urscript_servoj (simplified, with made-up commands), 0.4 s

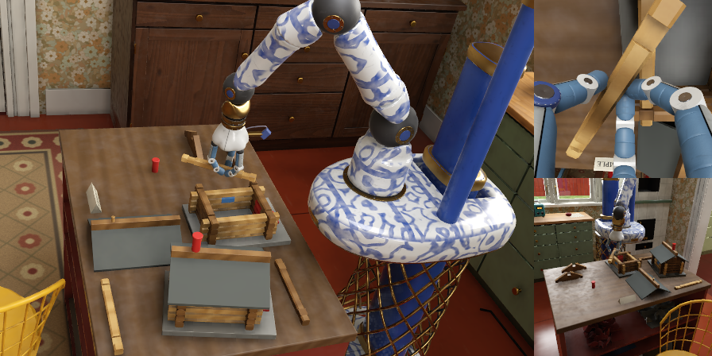R joints -2 33 -34 125 28 28 -108, 381 -190 129, -3 -9 -100, 55 83 -9, 13, tips 0 -24 147, 8 7 145, -6 6 145. Torso joints 545. Base. Camera 878 1086 1077, -36 -74 -57, -93 32 17
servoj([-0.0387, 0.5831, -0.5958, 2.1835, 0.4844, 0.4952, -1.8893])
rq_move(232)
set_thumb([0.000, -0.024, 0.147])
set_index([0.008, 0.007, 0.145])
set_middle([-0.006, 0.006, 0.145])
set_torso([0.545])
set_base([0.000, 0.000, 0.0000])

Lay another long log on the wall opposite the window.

servoj([-0.3307, 0.4516, -0.5586, 2.4165, 0.3606, 0.3306, -1.9514])
rq_move(255)
set_thumb([0.000, -0.017, 0.145])
set_index([0.007, 0.004, 0.143])
set_middle([-0.004, 0.002, 0.143])
